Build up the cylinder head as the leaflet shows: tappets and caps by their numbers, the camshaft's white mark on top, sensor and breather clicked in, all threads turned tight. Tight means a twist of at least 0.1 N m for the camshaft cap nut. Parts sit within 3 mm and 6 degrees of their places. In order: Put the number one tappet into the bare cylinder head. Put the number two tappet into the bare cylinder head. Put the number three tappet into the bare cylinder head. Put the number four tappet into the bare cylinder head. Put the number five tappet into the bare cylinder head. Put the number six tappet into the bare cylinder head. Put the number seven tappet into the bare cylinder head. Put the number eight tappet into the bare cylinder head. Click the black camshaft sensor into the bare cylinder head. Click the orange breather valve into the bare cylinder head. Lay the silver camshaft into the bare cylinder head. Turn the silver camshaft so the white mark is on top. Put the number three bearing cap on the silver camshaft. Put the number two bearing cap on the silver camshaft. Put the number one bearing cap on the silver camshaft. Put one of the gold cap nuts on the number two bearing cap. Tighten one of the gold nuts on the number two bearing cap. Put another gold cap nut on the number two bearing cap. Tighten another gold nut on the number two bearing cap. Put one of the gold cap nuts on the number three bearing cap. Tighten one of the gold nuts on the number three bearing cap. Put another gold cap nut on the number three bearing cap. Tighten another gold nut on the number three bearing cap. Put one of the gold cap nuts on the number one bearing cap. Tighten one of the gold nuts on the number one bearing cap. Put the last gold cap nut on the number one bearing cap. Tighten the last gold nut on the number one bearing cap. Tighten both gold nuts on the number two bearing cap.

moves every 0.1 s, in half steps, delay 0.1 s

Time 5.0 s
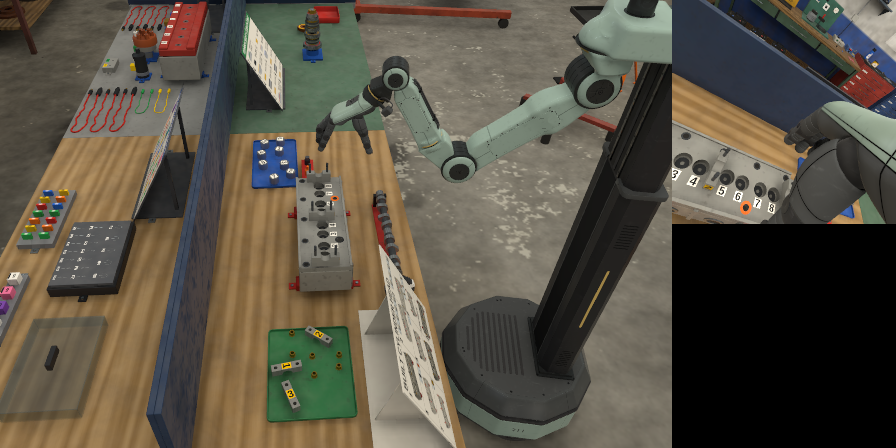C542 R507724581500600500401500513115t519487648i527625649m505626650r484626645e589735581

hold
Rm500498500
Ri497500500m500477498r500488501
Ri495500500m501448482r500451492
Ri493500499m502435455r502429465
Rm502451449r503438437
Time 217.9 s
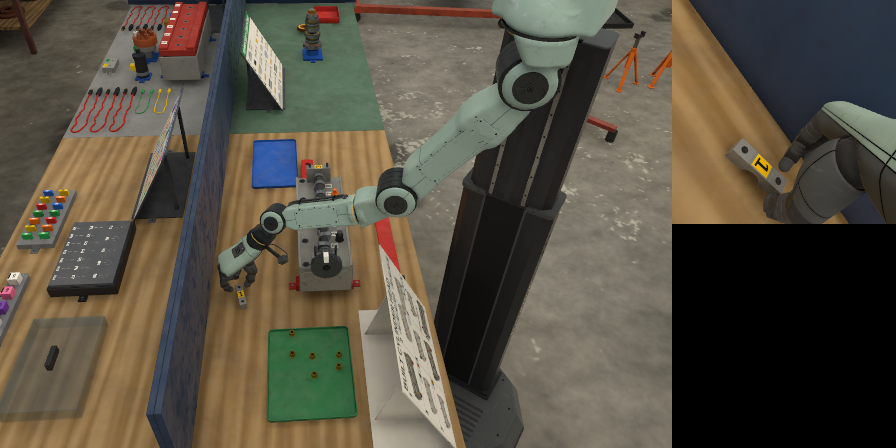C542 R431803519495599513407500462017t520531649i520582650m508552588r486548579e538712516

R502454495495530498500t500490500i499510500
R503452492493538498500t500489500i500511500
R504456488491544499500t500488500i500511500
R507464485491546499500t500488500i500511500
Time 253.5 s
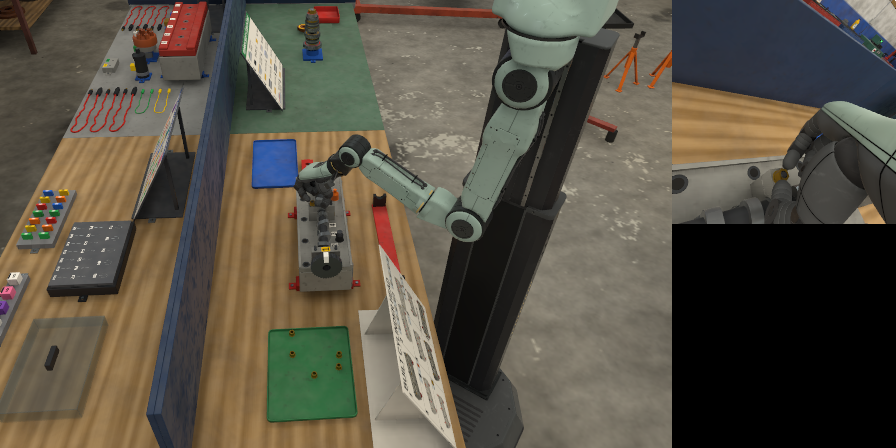C542 R484765567499600500419499558006t523538629i524575630m508552590r486548579e585729512

hold
R500500500500490500500i500498500
R501500502500478500500t500503500i501495500
R501500502500472500500
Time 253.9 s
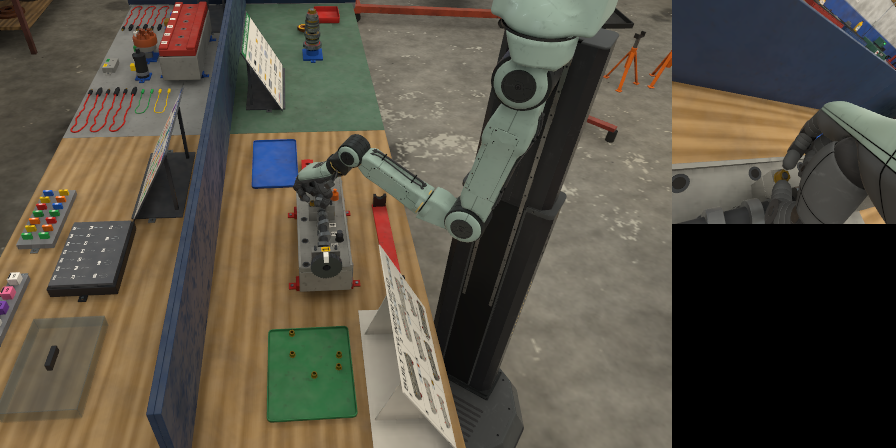C542 R484765567500600500417500555006t523538629i524574630m508552590r486548579e585729513

R500500500500474500500t500504500i501495500
R500500500500484500500t499503500i500495500
Rt500499500i500499500
Rt501508495i502491495m500500498r500500498
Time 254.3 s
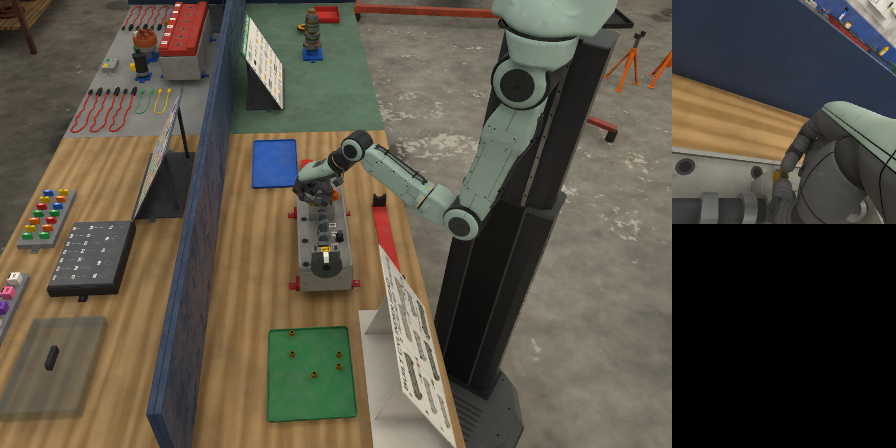C542 R484765567500600500408500540001t523541629i524570631m508552590r486548579e584729514

R500502500500504500500t503518489i504483488m500499496r500500496
R500502500500514500500t503525485i505477484
R501500497500526500500m500500496r500500496
R502500499500530500500i505476484m500500496r500500497
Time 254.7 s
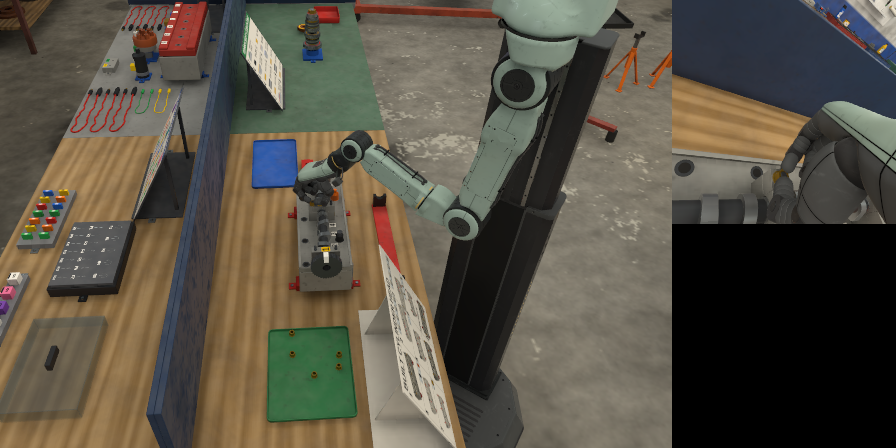C542 R484765567500600500410500544000t522542628i524569630m508551586r486548576e584729514

R502500499500530500500t504524486m500500496r500500497
R502500499500532500500m500500496r500501497
R502502499500532500500i505476483m500500496r500501497
R502502499500532500500
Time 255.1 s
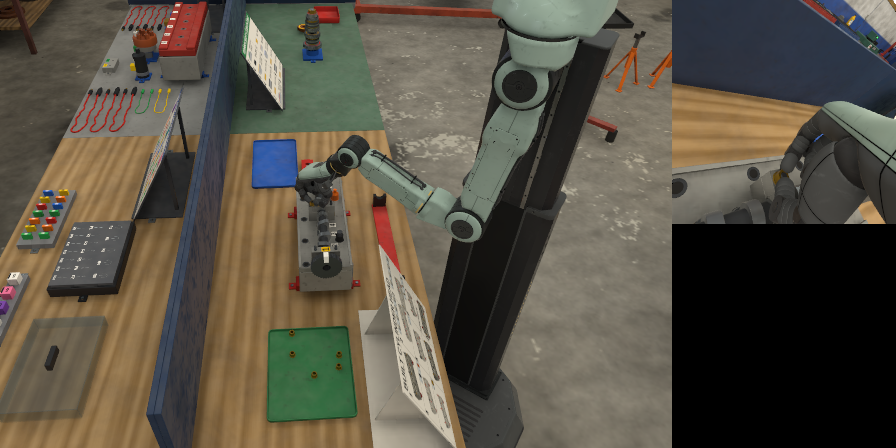C542 R484765567499600500423499563000t521542628i525569631m508551582r486549572e585729512

R502502499499532498500t506525485m500500497r500501497
R503502501499532498500
R503502501500528500500m500501498r500501498
R502502499500518500500
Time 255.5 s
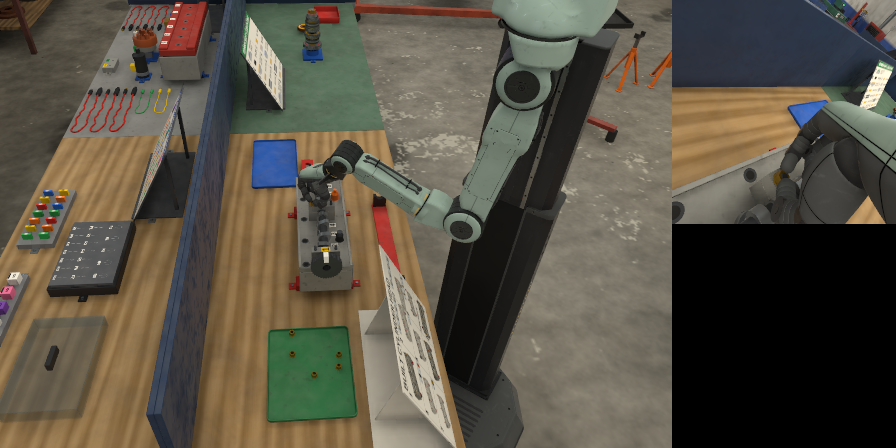C542 R484765567500600500440500580000t519542629i525569631m508552578r486550569e583729512

Rt508525484m500502499r500502499
hold
hold
Rt504513493i502487492r500499500
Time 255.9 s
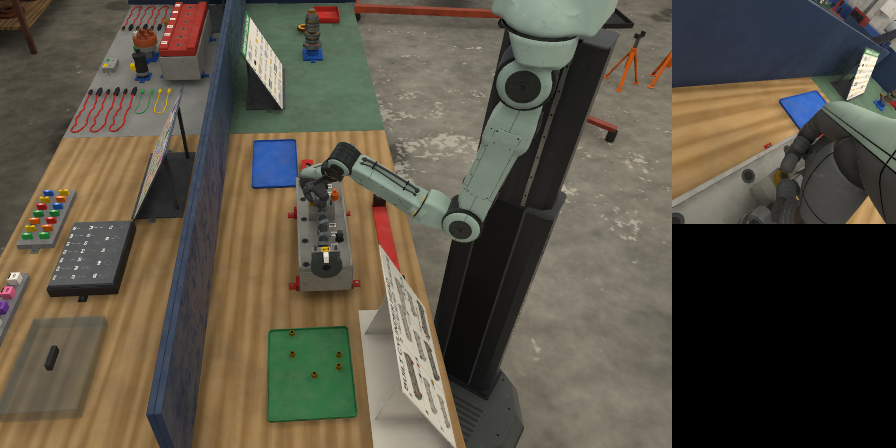C542 R485765567500600500446500584000t519542629i525569631m508554576r486552567e582729512

Rt499500500i500499500m500499500
Rt500499500i500501500
Rt500499500
Rt500499500i500501500
Rt500498500i500501500
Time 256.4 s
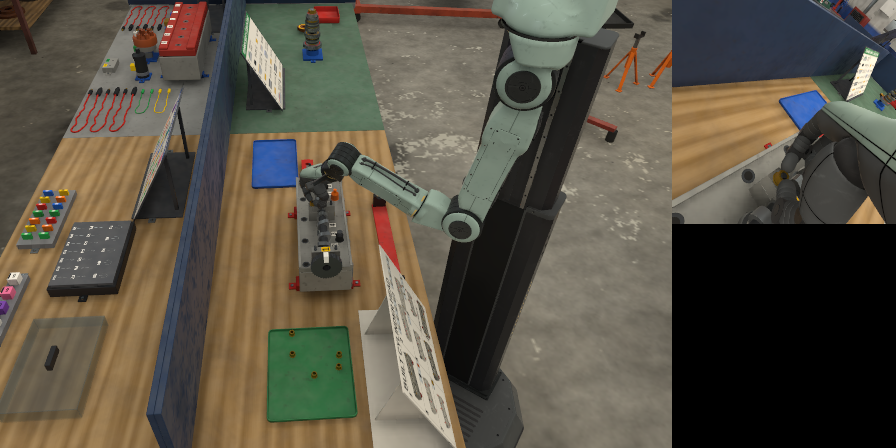C542 R485765567500600500446500584001t518541629i524570631m508553576r486551568e582729512

R500500500t501494500i500505500m500500501r500500501
Rt502494500i499507499m500499506r500498506
Rt503497500m500500507r500497508
Ri500502499m500500507r500498508
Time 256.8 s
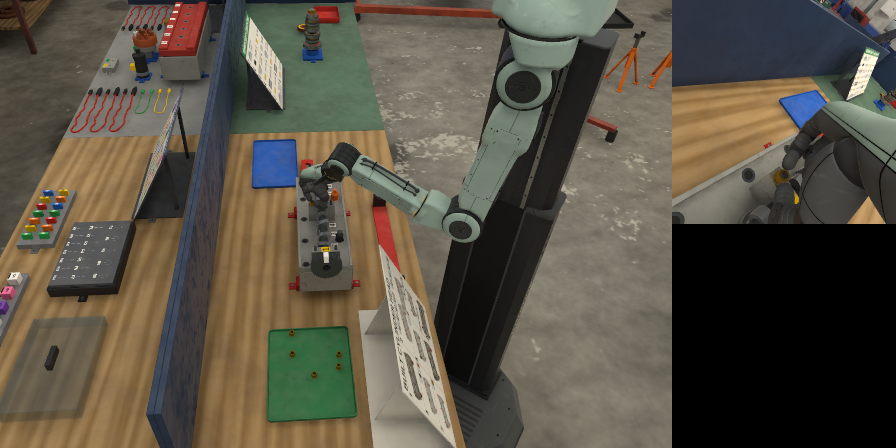C542 R485765567500600500446500584009t520536628i524576631m508552580r486550571e582729512

Rt502501500i500499500m500500507r500500506
Rt501501500m500500506r500500504
Rr500500503
hold
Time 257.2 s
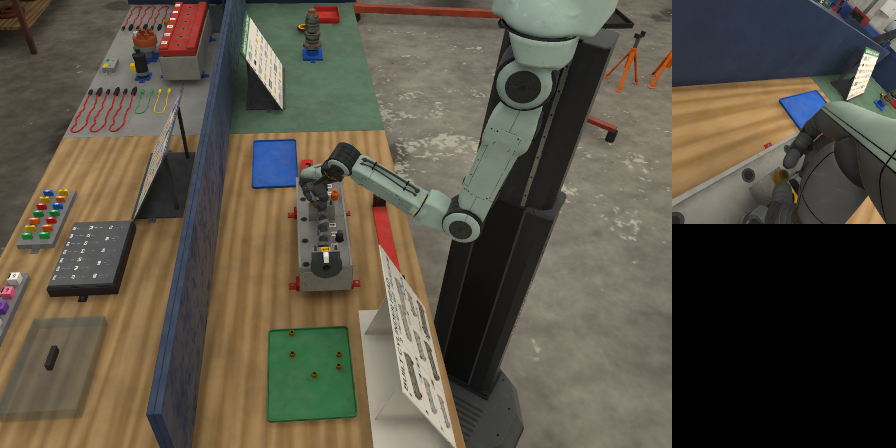C542 R485765567500600500446500584008t522537629i524576630m508552588r486548579e582729512

hold
R500478500
R497456497
R475448480500506500500
R448452460500514500500
